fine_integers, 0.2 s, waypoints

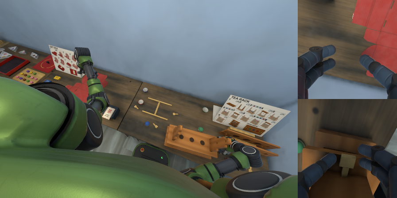R 336 -439 912, -2 -1 -100, -93 -37 2, 33, tips 0 -26 146, 12 24 146, -12 25 146. L 503 678 1086, 1 -8 -100, -11 99 -8, 36, tips 0 27 145, 12 -26 147, -12 -25 146. Base. Camera 97 24 1720, 48 17 -86, 33 -94 0
33617,-43913,91228,25800,-17545,-177,3322,0,-2574,14555,1152,2432,14628,-1151,2484,14620,50265,67824,108605,-1667,31282,-1204,3601,0,2746,14519,1152,-2589,14680,-1151,-2542,14640,0,0,0

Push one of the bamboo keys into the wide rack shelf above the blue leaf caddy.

33815,-45140,91307,25102,-18650,-110,3352,0,-2671,14552,1152,2482,14638,-1151,2497,14614,50272,67817,108607,-1668,31288,-1202,3608,0,2769,14524,1151,-2561,14639,-1152,-2574,14647,11,13,2
